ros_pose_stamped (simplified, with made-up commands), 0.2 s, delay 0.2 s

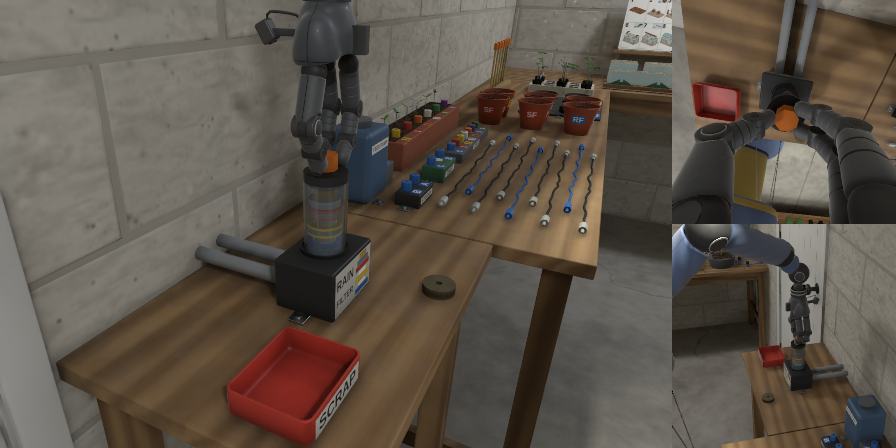R 697 55 211, 1 0 -100, 39 -92 0, 22, tips 0 -22 176, 15 22 178, -15 22 178. Camera 272 492 398, 61 -67 -42, -73 -68 2
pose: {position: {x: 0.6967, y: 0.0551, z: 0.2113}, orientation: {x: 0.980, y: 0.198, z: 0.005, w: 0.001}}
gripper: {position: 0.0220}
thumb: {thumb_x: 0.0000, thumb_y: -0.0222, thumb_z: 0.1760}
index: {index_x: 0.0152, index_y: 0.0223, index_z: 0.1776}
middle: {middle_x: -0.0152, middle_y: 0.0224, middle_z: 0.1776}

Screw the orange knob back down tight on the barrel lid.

pose: {position: {x: 0.6978, y: 0.0551, z: 0.2121}, orientation: {x: 0.978, y: -0.210, z: 0.004, w: -0.001}}
gripper: {position: 0.0074}
thumb: {thumb_x: 0.0000, thumb_y: -0.0134, thumb_z: 0.1734}
index: {index_x: 0.0152, index_y: 0.0154, index_z: 0.1757}
middle: {middle_x: -0.0152, middle_y: 0.0165, middle_z: 0.1757}
